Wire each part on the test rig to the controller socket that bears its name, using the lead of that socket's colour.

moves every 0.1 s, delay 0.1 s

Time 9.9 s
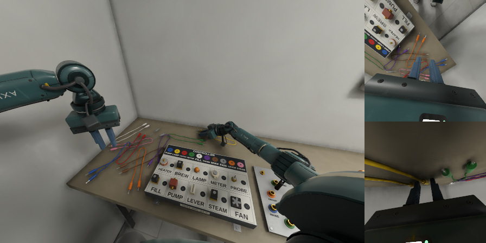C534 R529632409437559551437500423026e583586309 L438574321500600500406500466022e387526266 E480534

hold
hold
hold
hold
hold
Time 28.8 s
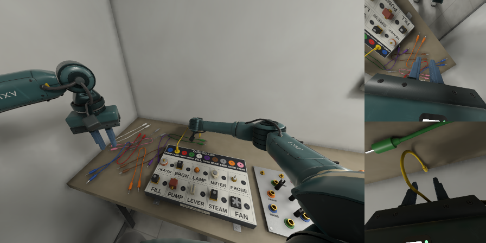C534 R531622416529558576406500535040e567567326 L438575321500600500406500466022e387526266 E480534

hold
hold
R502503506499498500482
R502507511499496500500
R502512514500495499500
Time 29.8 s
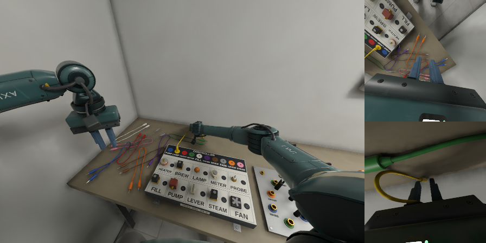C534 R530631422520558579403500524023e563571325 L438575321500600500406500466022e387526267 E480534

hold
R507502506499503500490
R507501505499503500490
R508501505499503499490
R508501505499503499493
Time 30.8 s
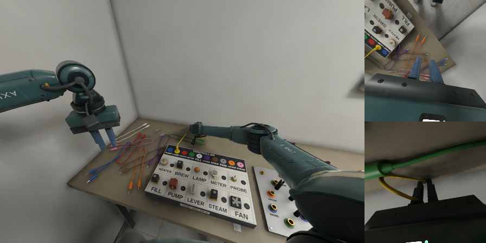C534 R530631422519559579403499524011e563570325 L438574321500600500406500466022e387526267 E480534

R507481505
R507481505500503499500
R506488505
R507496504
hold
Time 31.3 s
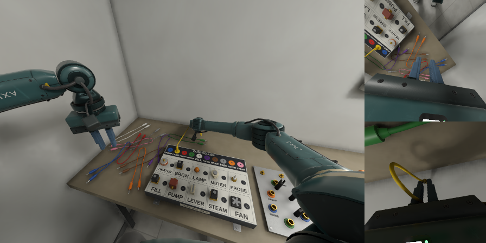C534 R530623422520558579403500524011e566566326 L438574321500600500406500466022e387526267 E480534

hold
R505498499
R503496493
R499490487
R495485482
R494483482
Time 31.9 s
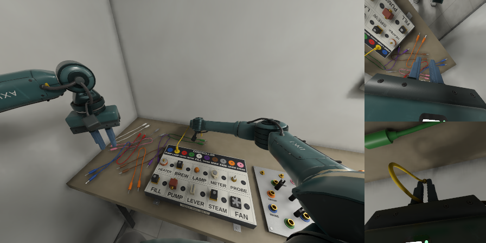C534 R530622419521558578403500526011e569565325 L438574321500600500406500466022e387526266 E480534

R495485485
R497492492
R500498497
hold
R500500500
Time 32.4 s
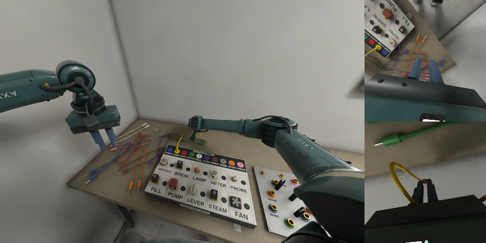C534 R528616412522559578404500526011e573563325 L438574321500600500406500466022e387526266 E480534

R500501500
R499509500
R499518500
R500525500
R500528500
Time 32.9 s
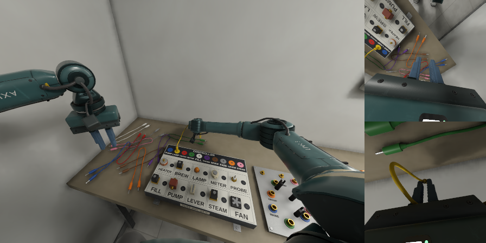C534 R528619412522559578404500526011e572565325 L438574321500600500406500466022e387526266 E480534

R499525499
R500518499e494505500
R500512499
R500507500500500500513
R500505500
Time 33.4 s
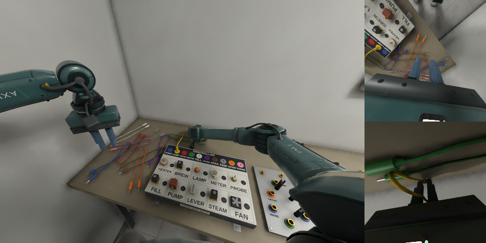C534 R528631412522559578404500527011e568569324 L438575321500600500406500466022e387526266 E480534

hold
hold
hold
hold
hold
hold
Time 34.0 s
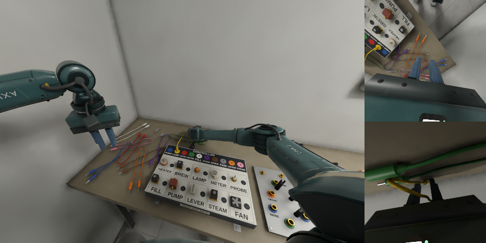C534 R528632412522559578404500526024e568570324 L438575321500600500406500466022e387526266 E480534

hold
hold
hold
hold
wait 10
R500500501500496500500
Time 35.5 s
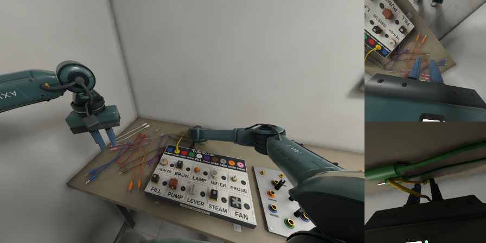C534 R528632412522559578404500526024e568570324 L438575321500600500406500466022e387526266 E480534

R499500503500492501500
R500499504500489501500
R499499504500487500500
R499500504500488500500
R499501504500489500500
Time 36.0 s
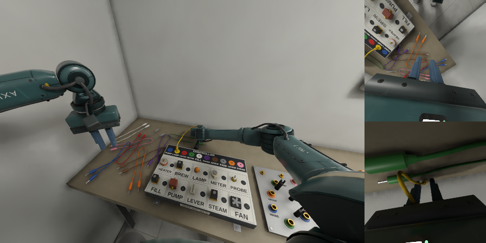C534 R528632413507559581400500509024e573569323 L438575321500600500406500466022e387526266 E480534

R500502502
R500503501500498500500
R499504500
R500503500
R500500500
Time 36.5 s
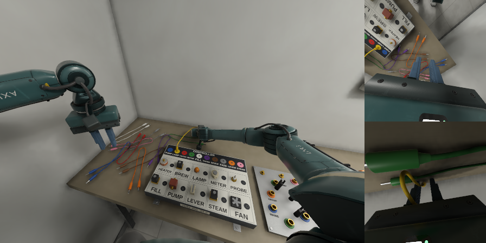C534 R527632415501559581400500501024e575568322 L438574321500600500406500466022e387526266 E480534

hold
hold
hold
hold
hold
hold
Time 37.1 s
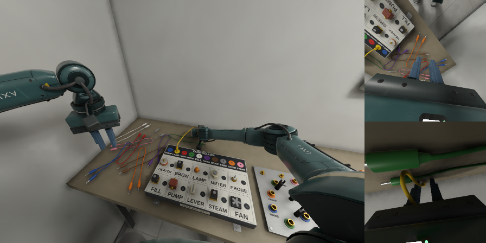C534 R527632414501559581400500501024e575568322 L438575321500600500406500466022e387526266 E480534

R499497496497500500500
R498493492494500500500
R498489487490500500500
R498486483485500500500
R498483481481500500500
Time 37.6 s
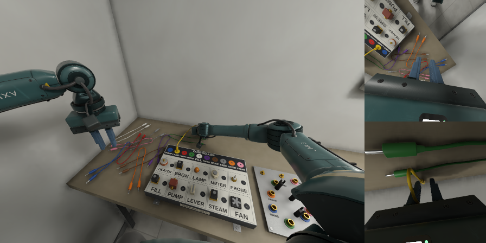C534 R527629410501568573400500501024e577565323 L438575321500600500406500466022e387526266 E480534

R500482480479500499500
R500481479478500499500
R500480479477500500500
R500477480480500500500
R501473482485500500500
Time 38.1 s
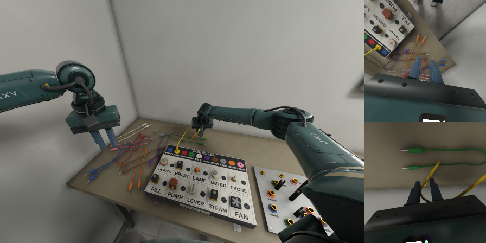C534 R526618398500591541400500501024e578555324 L438575321500600500406500466022e387526266 E480534

R502468486491501500500
R503464489
R503469492
R503478495
R502490498
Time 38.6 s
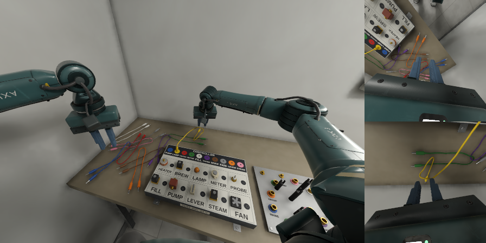C534 R527602392500595531400500501024e581548324 L438575321500600500406500466022e387526266 E480534

R500497500
hold
hold
R500504505504502499512
R500510512509506498500
R500519521517512496500
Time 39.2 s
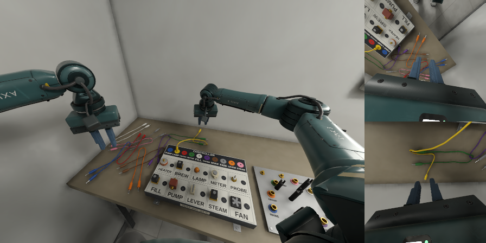C534 R527601392501594533400500503027e582547324 L438575321500600500406500466022e387526266 E480534

R501525530523516495500
R502528534526518494500e475516508
R502529534527519494500e466520509
R501527529524516495500e466523506
R500525522518512496500e466523504
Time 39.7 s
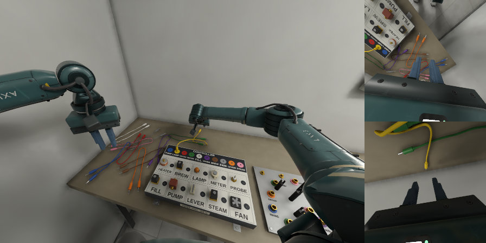C534 R528614408525573564406503533036e571555327 L438575321500600500406500466022e387526266 E480534

R501519513511507498500
R500512506505503499500
R501506502
hold
hold
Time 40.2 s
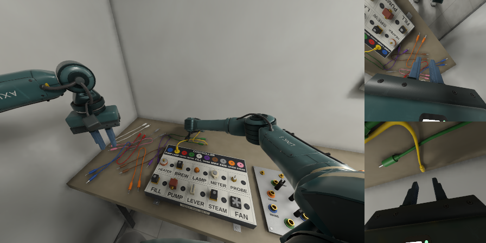C534 R529622415536559572410500544036e560562328 L438575321500600500406500466022e387526266 E480534

hold
R501504502500500500486
R501509504500501500500
R501514505
R502517505
R502517503
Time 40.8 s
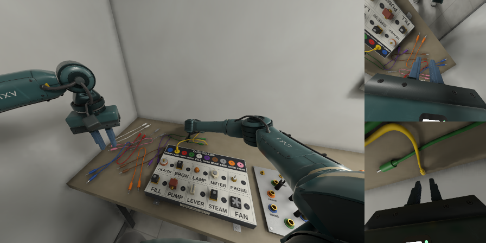C534 R529626416537559572411500545022e558564328 L438575321500600500406500466022e387526266 E480534

R500514500
R500508499
R500505500
hold
hold
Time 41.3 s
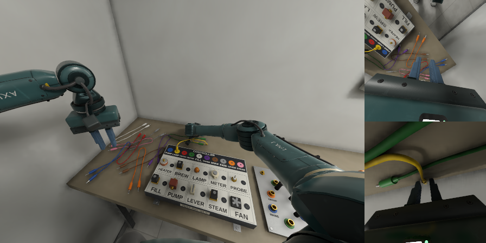C534 R530632417537559572411500545022e555568327 L438575321500600500406500466022e387526266 E480534

hold
R500500500500500500478
hold
hold
hold
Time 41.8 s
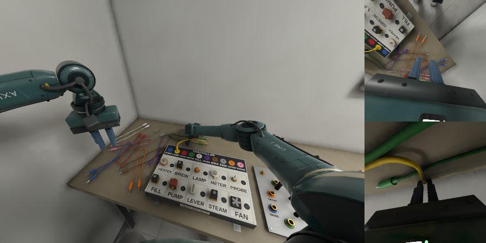C534 R530632417537559572411500545011e555568327 L438575321500600500406500466022e387526266 E480534

hold
hold
R500495500
R500487500
R500481500
R501480500
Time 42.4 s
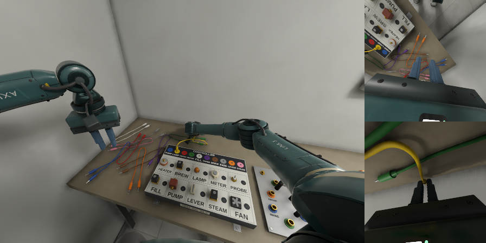C534 R530629417537559572411500545011e556567327 L438575321500600500406500466022e387526266 E480534

R501484501
R500493500
hold
hold
hold
R499495494498496497500
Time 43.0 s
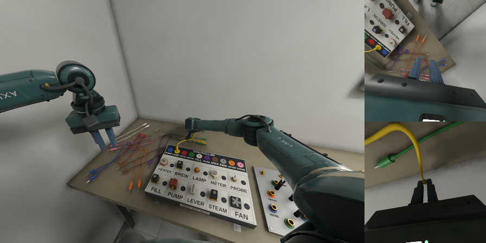C534 R530623417537559572411500545011e558563328 L438575321500600500406500466022e387526266 E480534

R498489485494491493500
R498483474490484488500
R497480465487478483500
R497479461485475480500e529474496
R497481461485474479500e523474496
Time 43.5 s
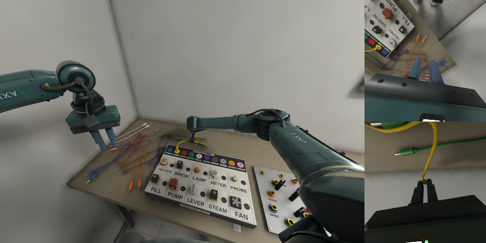C534 R529618408532562572405517527011e569556327 L438575321500600500406500466022e387526266 E480534

R497483461485473479500e521475495
R498485461485473478500
R498486461486473478500
R497488461486473478500
R498490461486473477500
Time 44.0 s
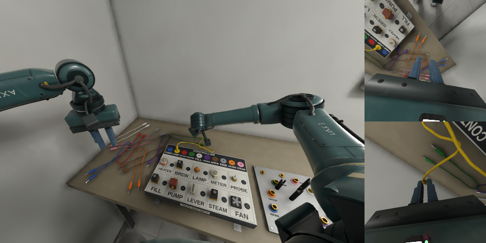C534 R527608387523571566420553472011e580543324 L438574321500600500406500466022e387526266 E480534

R498491461486472476500
R498493461486471476500
R498495461486471476500
R499497461486471476500e496484500
R498498461486471476500e491484502
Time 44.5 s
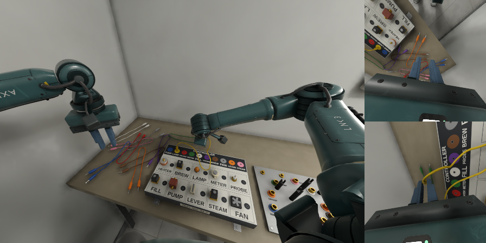C534 R525603363523578558481562424011e583535323 L438574321500600500406500466022e387526266 E480534

R499500461486471476500e489487503
R499502461486471475500
R499503461485471475500
R499505462485472476500
R500510468487475479500
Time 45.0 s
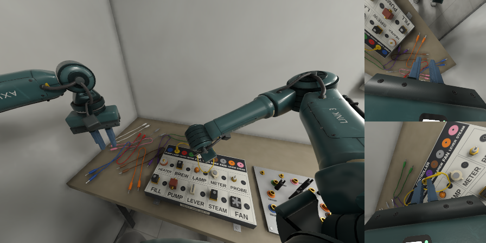C534 R525604342530581550550531419011e576529324 L438575321500600500406500466022e387526266 E480534

R500517475489480483500
R499523485493487489500
R499524494497494495500
R500519499
R500511500
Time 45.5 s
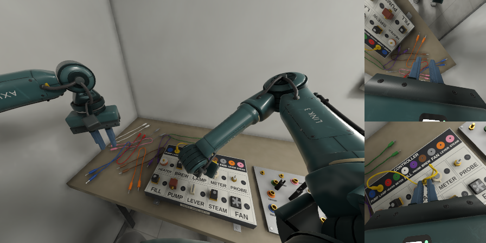C534 R524613331537580547578501437010e565532328 L438575321500600500406500466022e387526266 E480534

R500505500500500500500
hold
hold
hold
R500501500
R499502500
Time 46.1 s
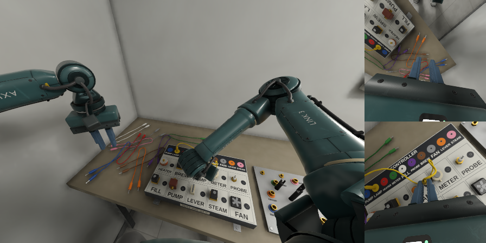C534 R524616331537580547578501437010e564534329 L438574321500600500406500466022e387526266 E480534

R499504500
R500505500
R500506500
R500505500
R500505500
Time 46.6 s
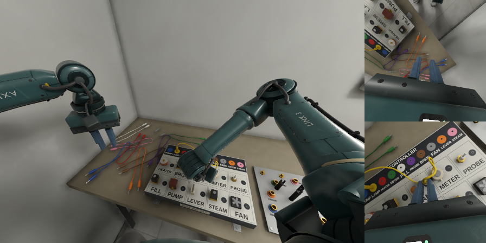C534 R524618331537580547578501437011e563536329 L438574321500600500406500466022e387526266 E480534

R500506500
R499505500
hold
hold
hold
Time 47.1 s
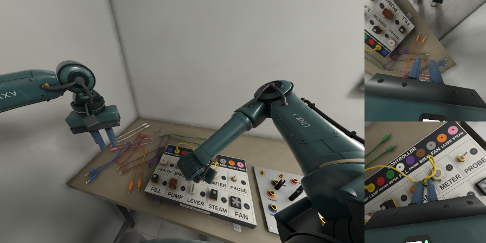C534 R524620331538580547578501437011e562537329 L438574321500600500406500466022e387526266 E480534

R499502500
R499504499
R499506499
R499507499
R499508499
R499509499
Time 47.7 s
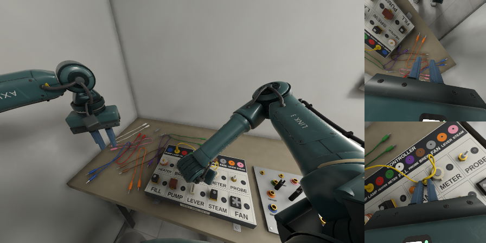C534 R524621331538579548578501437011e561538330 L438574321500600500406500466022e387526267 E480534

R499511499
R499512498
R499513498
Re500503500
R500501501500500500500
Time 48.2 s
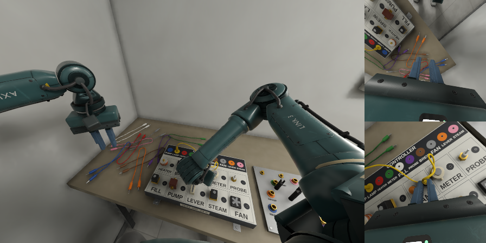C534 R524622331539578549578501437011e560539330 L438575321500600500406500466022e387526267 E480534

hold
hold
hold
hold
hold
R500498501499500500500
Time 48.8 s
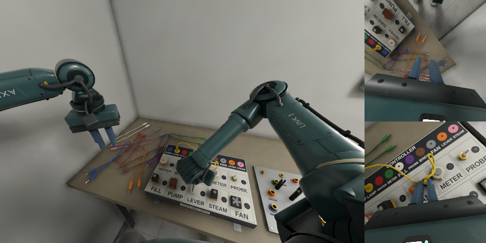C534 R524621331539578549577501437011e559537330 L438574321500600500406500466022e387526266 E480534

R500495501
R500492501499500501500
R500488501
R501486502500500500500
R501486504
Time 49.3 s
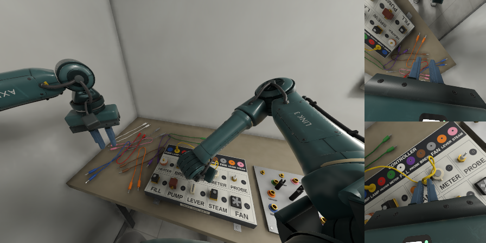C534 R524618331538580547577501437011e562535329 L438574321500600500406500466022e387526266 E480534

R503491507499500500500
R503495510
R503502508
R501507504
R499508499
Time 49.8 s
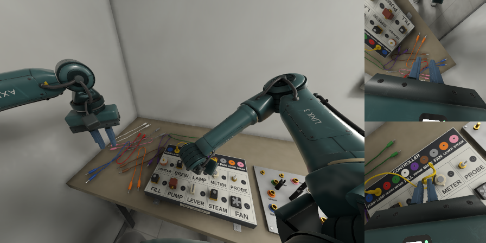C534 R525614335538580546577500437011e565532328 L438574321500600500406500466022e387526266 E480534

R498506495
R498503491
R497501489
R496500488
R497501489
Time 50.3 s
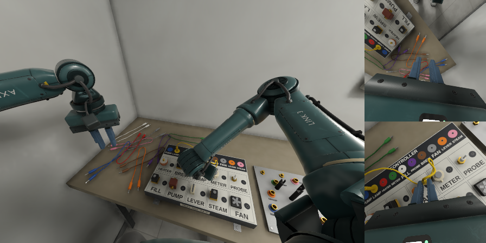C534 R524617332538580547577500437011e563534329 L438574321500600500406500466022e387526266 E480534

R499500495
R501499502
R502499506
R502499507
hold
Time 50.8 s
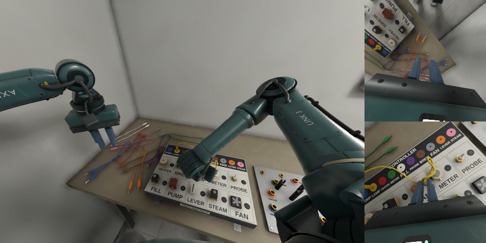C534 R524617330538580546577500437011e562535329 L438574321500600500406500466022e387526266 E480534

hold
hold
R499502502
R499503504
R501502508
R502502512
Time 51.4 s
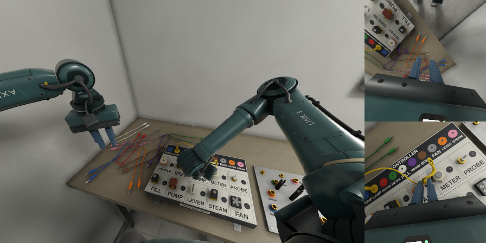C534 R524617332538580547577500437011e563534329 L438574321500600500406500466022e387526266 E480534

R502502514
R502500513
hold
R500500501
R499500495
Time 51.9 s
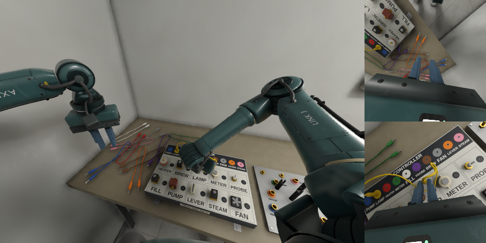C534 R525617338538580546577500437011e565534328 L438574321500600500406500466022e387526266 E480534

R499499491
R499499491
R499500492
R499500492
R499499492
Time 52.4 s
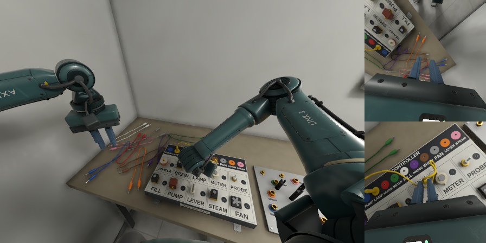C534 R524617334538580546577500437011e564534329 L438574321500600500406500466022e387526266 E480534

R498499492
R499500493
hold
hold
hold
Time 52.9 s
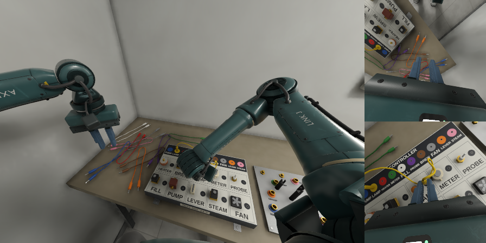C534 R524617331538580546577500437011e562535329 L438574321500600500406500466022e387526266 E480534

R500493502
R500488505
R502489511
R504493518
R505498523
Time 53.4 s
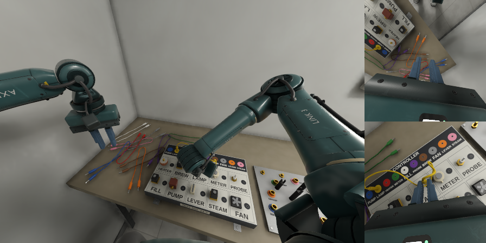C534 R524613333538580546577500437011e565532328 L438574321500600500406500466022e387526266 E480534

R505501524
R504505517
R502509507
R500511501
R499509500
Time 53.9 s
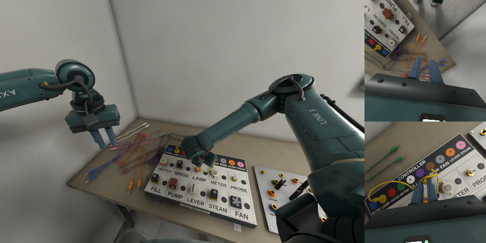C534 R526615342538580546577500437011e569533327 L438574321500600500406500466022e387526266 E480534

R500506500
R500502500
hold
hold
R500495498500495500500
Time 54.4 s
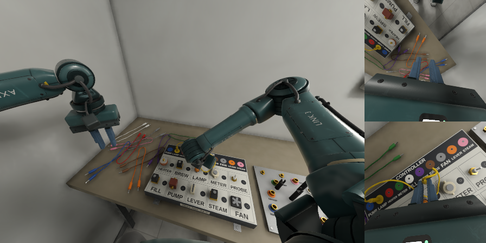C534 R526617342538580546577500437011e568534328 L438574321500600500406500466022e387526266 E480534

R499490495500490500500e511497497
R499488491501486500500e517501496
R499489488501483500500e517499495
R498492486500482500500e516496495 L500501500
R497496485500483500500e513504495
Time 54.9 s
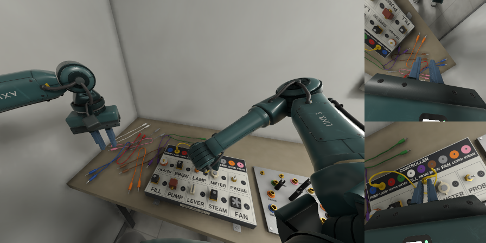C534 R526614339528580553589500454011e574534326 L438575321500600500406500466022e387526266 E480534

R497502485500488500500e510511498
R497506486500493500500e502512501
R498507489500497500500
R498507492
R499504496
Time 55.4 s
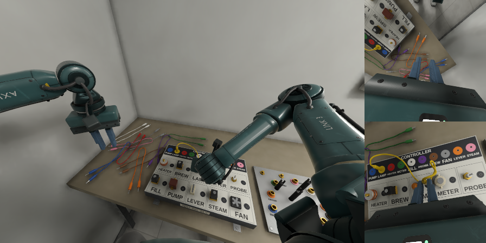C534 R524615331517580558596500472011e577538325 L438575321500600500406500466022e387526266 E480534

hold
hold
R500501500500497500500
R500502500500493500500
R500502500500490500500
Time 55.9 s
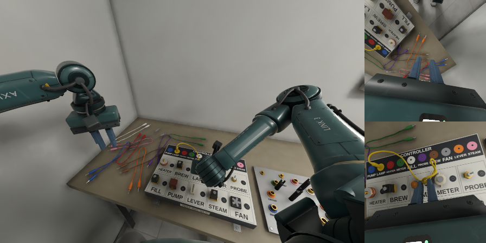C534 R524616330515580558597500475011e577539325 L438575321500600500406500466022e387526266 E480534

R501503499500488500500e515504493
R500503499500489500500e517508493
R500502500500492500500
hold
hold
